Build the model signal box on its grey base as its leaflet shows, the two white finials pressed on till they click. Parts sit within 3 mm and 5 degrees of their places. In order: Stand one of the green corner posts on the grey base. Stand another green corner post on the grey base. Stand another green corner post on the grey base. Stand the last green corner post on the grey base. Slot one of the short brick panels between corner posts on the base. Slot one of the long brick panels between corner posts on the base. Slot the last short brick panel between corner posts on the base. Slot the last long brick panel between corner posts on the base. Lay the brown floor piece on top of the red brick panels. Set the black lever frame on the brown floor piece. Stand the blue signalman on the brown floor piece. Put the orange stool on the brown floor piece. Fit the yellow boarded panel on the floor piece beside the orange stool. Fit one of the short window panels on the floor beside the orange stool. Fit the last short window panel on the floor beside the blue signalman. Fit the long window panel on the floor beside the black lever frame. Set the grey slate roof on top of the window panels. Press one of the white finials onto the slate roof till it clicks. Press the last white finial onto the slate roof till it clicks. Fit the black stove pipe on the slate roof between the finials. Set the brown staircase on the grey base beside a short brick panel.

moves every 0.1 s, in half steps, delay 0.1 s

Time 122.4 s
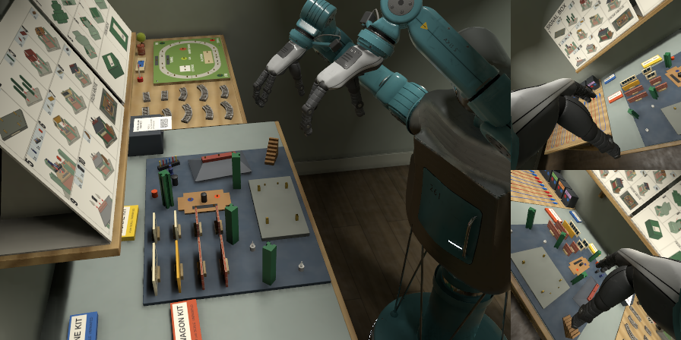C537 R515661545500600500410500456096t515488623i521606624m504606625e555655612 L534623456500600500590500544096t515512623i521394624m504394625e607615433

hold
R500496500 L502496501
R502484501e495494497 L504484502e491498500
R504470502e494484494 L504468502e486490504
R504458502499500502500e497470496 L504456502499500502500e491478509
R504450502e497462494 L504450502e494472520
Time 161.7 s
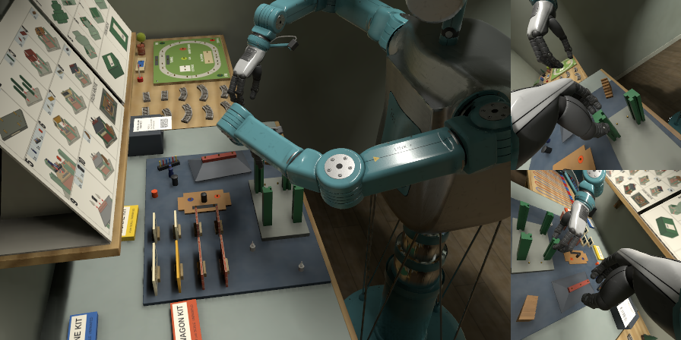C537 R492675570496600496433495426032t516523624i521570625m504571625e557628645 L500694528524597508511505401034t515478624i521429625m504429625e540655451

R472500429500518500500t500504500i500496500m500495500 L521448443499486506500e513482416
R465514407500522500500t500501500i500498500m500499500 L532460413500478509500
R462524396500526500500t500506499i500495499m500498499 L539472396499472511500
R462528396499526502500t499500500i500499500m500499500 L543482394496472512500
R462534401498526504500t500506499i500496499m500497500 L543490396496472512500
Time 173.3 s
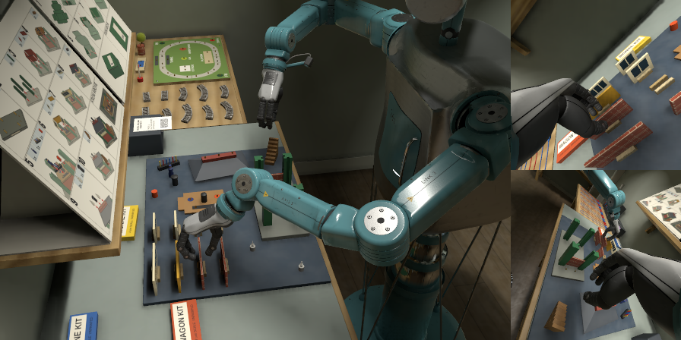C537 R509688560498600496463495407025t515527624i521567625m504567625e557637645 L467712459493600499599507514021t515471624i521435625m504435625e554661420

L500504500t500497500i500504500m500505500
L500502500500498500500t500497500i500504500m500505500
Lt500497500i500504500m500505500
Lt500497500i500504500m500505500
Lt500497500i500505500m500505500
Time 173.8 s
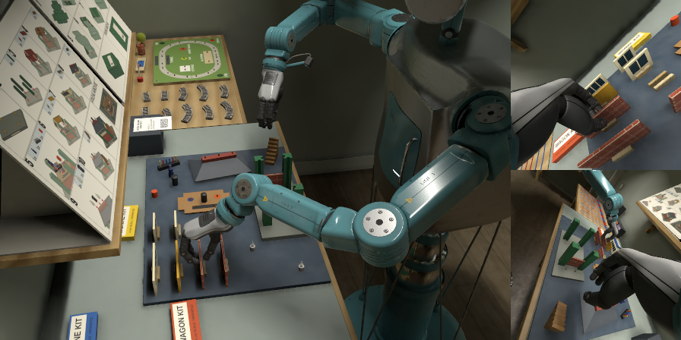C537 R509688560498600496463495407025t515527624i521567625m504567625e557637645 L467714459493600499599507515007t515465624i521442625m504444625e554662420

Lt500497500i500505500m500505500
Lt500501500i500505500m500500499
L502498501t500498499i500501499m500502499
L502478501t501492497i500504498m501503498
L503456504t502485495i499506497m501505498
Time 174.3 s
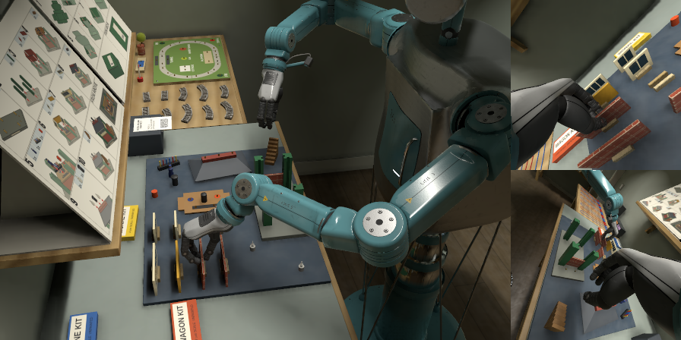C537 R509688560498600496463495407025t515527624i521567625m504567625e557637645 L467714459493600499599507515004t515465624i521447625m504447625e554662420

L515438524t502484495i499508497m501506498e495472493
L530434545e493472496
L543436564i500509496m500506497e489478503
L549442574t501487496e484484514
L553448580e482488522
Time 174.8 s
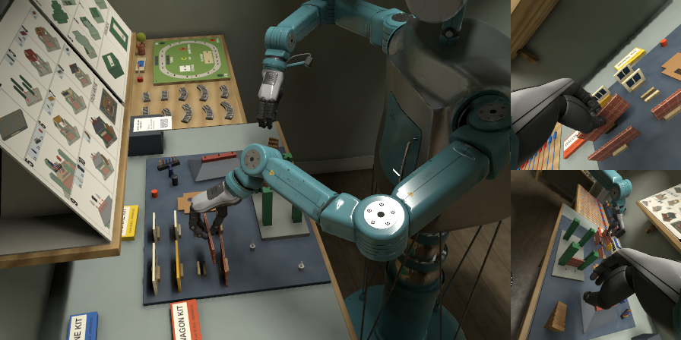C537 R509688560498600496463495407025t515527624i521567625m504567625e557637644 L473700467493600499599508515000t516462624i521446625m505447626e552657419

L555452584e478488529
L554456585
L556460586
L556464586
L558466587
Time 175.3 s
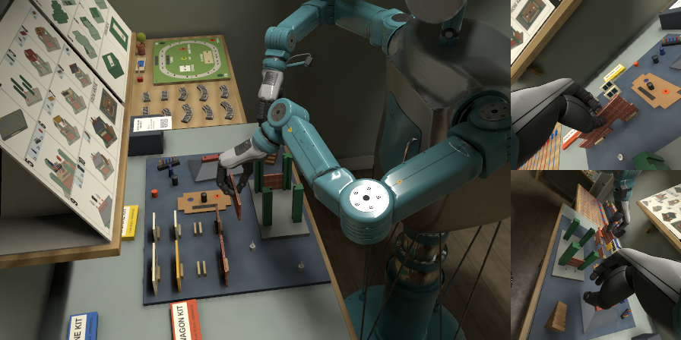C537 R509688560498600496463495407025t515527624i521567625m504567625e557637644 L487687489493600499599508515001t516463624i521447625m504448625e546654428

L558472587e474486563
L555480584e474468558
L542498563500500500500e480464542
L525514538e488474523
L511512517e495486509
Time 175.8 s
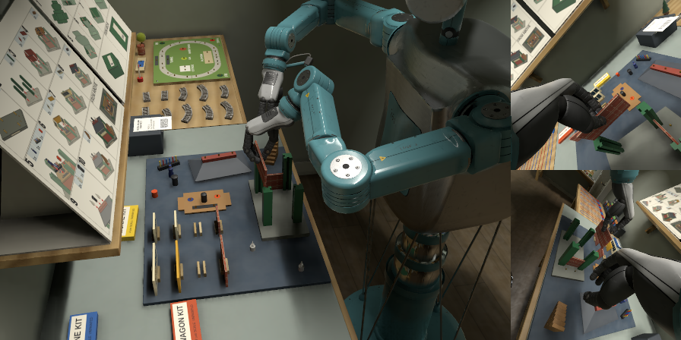C537 R509688560498600496463495407025t515527624i521567625m504567625e557637644 L502682511492600498598508515001t516463624i522447625m504448625e539647444

hold
L500500500
hold
hold
hold
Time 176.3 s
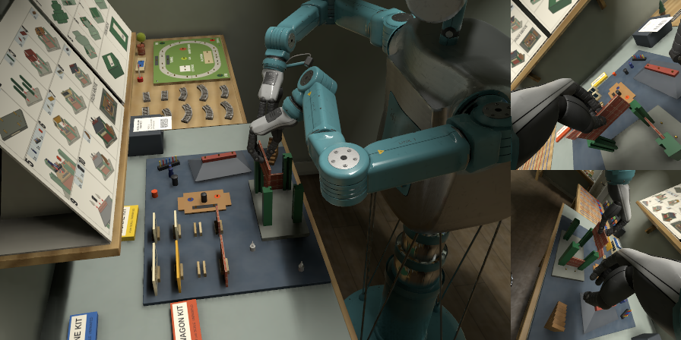C537 R509688560498600496463495407025t515527624i521567625m504567625e557637644 L503683512493600499599508515001t516463624i522447625m504448625e539647444

hold
L498500499498504499500
L498500499496506498500
L498500499497506496500
L497500501497506496500
L496502500495506497500
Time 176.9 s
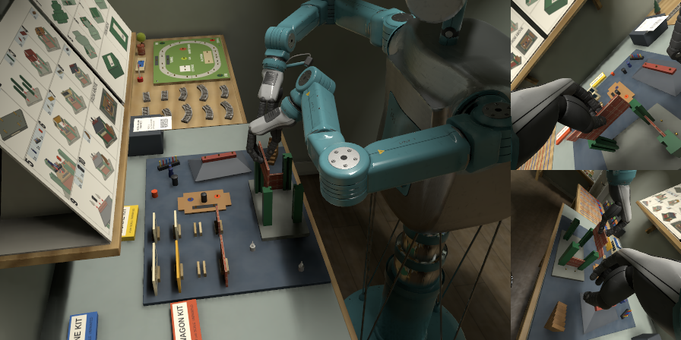C537 R509688560498600496463495407025t515527624i521567625m504567625e557637644 L503683512494600497599506512001t516463624i522447625m504448625e539646444

L498502499495506497500
L500506500
L500512500
L500516500
L500514500
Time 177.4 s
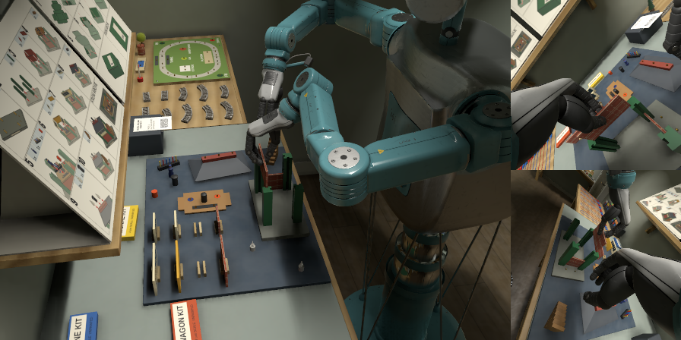C537 R509688560498600496463495407025t515527624i521567625m504567625e557637644 L502686512496600495600505508001t516463624i522447625m504448625e539647444

hold
hold
hold
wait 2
L500524500
L500550500498500499500t501486494i499508497
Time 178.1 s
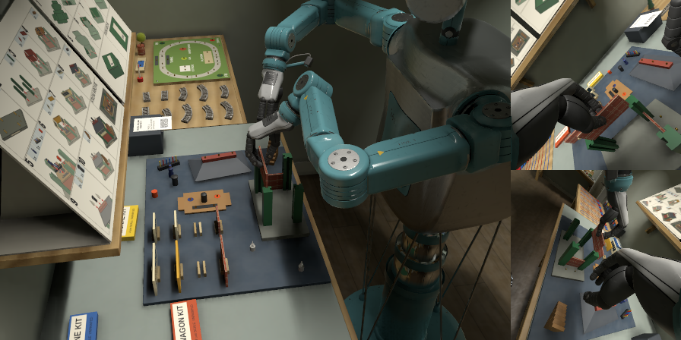C537 R509688560498600496463495407025t515527624i521567625m504567625e557637644 L502688512496600495600505508001t516463624i522447625m504448625e540648444

L500566500
L499570502e507530499
L500572500e507530499
L501570498
L500556500
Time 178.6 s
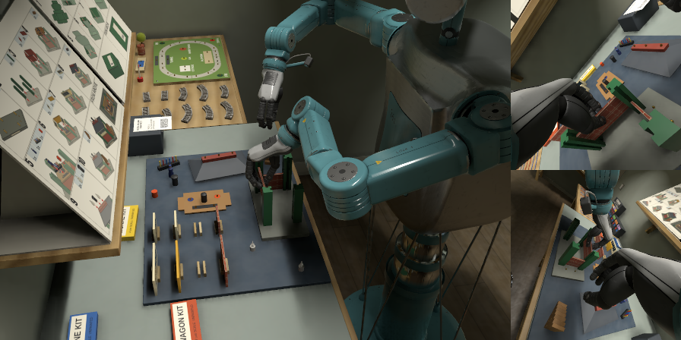C537 R509688560498600496463495407025t515527624i521567625m504567625e557637644 L502705512496600494600504508000t516462623i521447625m504448625e541655444

L500538500
L502520501
hold
hold
hold
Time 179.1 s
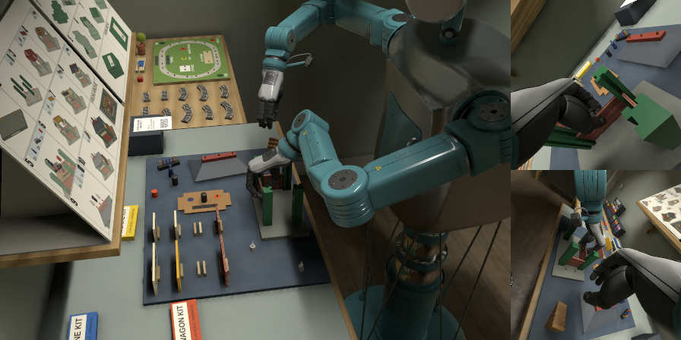C537 R509688560498600496463495407025t515527624i521567625m504567625e557637644 L502712512496600494600505508000t516462623i521447625m504448625e543660444

hold
L500500500t500493498i499504499m500503499
L500498500t501500500i500501500m500501500
Lt500501500i500499500m500499500
L500496500t500501500i500498500m500498500
L500482500t500501500i500497500m500497500
L498462499t500502500i500497500m500497500
